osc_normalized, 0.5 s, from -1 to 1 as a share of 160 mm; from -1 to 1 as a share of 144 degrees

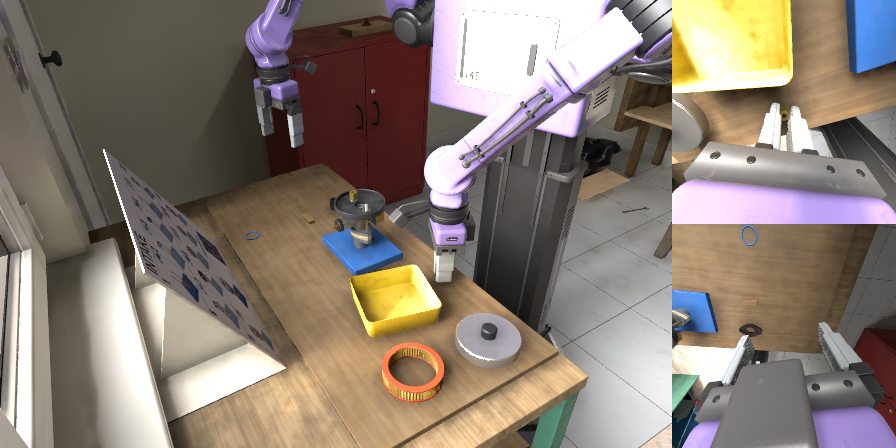R 415 -354 193, 0 0 -100, 0 -100 0, 94. L 409 84 32, 0 0 -100, -71 -70 0, 14. Base. Camera 1010 465 606, -56 -62 -55, -71 70 -6

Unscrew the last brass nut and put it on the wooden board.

[0.000, 0.000, 0.000, 0.000, 0.000, 0.000, -1.00, 0.000, 0.000, 0.000, 0.000, 0.000, 0.000, 0.44, 0.000, 0.000, 0.000]
